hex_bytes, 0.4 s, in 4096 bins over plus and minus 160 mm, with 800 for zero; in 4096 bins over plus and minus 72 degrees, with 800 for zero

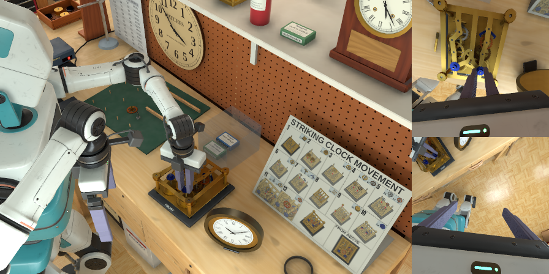R -222 788 582, 0 100 0, 10 0 -100, 128. L -79 1097 893, 0 100 0, 89 0 -45, 19. Base. Camera 1199, -1 70 71, 100 1 0

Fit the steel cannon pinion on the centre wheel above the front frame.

80080080080080080000089F737547800800800DAB800800800
